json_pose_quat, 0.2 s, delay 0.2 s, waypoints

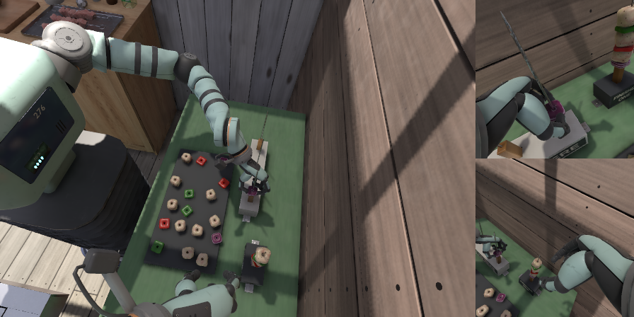R 545 -211 374, -8 41 -91, 98 18 0, 19, tips 13 17 104, 13 62 105, 5 36 62. L 600 31 121, -1 -46 -89, -100 2 0, 12, tips 15 -21 91, 15 -54 91, 5 -38 53. Base. Camera 566 -229 751, -4 51 -86, 98 17 6
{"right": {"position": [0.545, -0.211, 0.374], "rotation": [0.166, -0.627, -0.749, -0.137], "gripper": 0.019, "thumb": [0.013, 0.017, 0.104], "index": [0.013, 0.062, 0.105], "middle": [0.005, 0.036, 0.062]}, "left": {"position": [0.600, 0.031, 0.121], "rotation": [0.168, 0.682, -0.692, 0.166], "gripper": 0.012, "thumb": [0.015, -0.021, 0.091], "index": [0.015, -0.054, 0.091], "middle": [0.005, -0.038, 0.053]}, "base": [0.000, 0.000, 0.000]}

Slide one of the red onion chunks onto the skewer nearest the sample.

{"right": {"position": [0.546, -0.210, 0.373], "index": [0.013, 0.061, 0.105], "middle": [0.005, 0.036, 0.061]}, "left": {"position": [0.600, 0.031, 0.104], "rotation": [0.169, 0.682, -0.692, 0.167], "gripper": 0.000, "thumb": [0.015, -0.032, 0.087], "index": [0.017, -0.043, 0.086]}}
